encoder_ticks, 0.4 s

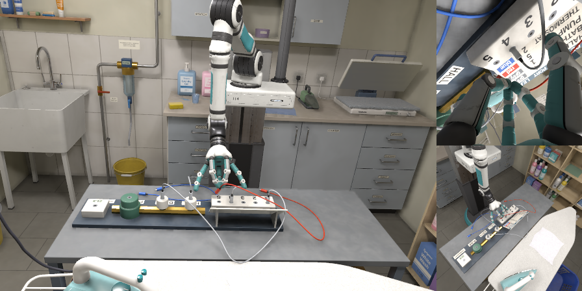R joints 25 49 133 -30 -50 5, 531 -118 111, 74 7 -67, 67 -5 74, 1, tips 0 -7 143, 90 -29 145, 7 5 145, -7 7 145, -89 -29 145. Torso joints 892. Base. Camera 1527 -186 706, -91 5 -40, 3 100 6
2338,2601,3567,1709,1483,2102,1,0,-7,143,90,-29,145,7,5,145,-7,7,145,-89,-29,145,892,0,0,2048

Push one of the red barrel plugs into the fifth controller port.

2342,2633,3555,1716,1449,2102,0,0,-7,143,90,-29,145,3,4,143,-3,5,143,-90,-29,145,892,0,0,2048
